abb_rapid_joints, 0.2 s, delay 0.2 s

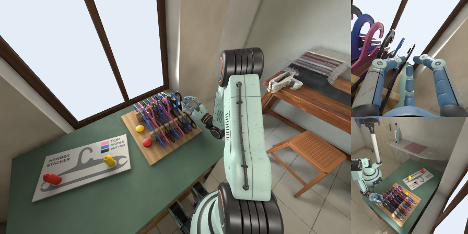R joints 43 41 132 -47 -101 94, 452 -220 165, 99 9 9, 9 -100 1, 19, tips 0 -18 147, 15 9 146, -15 9 146. Torso joints 182. Base. Camera 40 163 668, 52 -40 -75, -61 -80 0
MoveAbsJ [43.1,40.6,131.7,-47.3,-100.9,94.0], vmax, fine, tool0;
g_MoveTo 19.4;
Set_thumb [0.0,-17.9,146.6];
Set_index [15.3,9.0,146.3];
Set_middle [-14.9,8.9,146.3];
Set_torso [181.8];
Set_base [0.0,0.0,0.0];

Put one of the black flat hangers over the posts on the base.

MoveAbsJ [40.6,39.7,130.0,-44.1,-98.4,95.9], vmax, fine, tool0;
Set_thumb [0.0,-18.8,146.4];
Set_middle [-14.6,8.8,146.0];
Set_base [0.0,0.3,0.0];
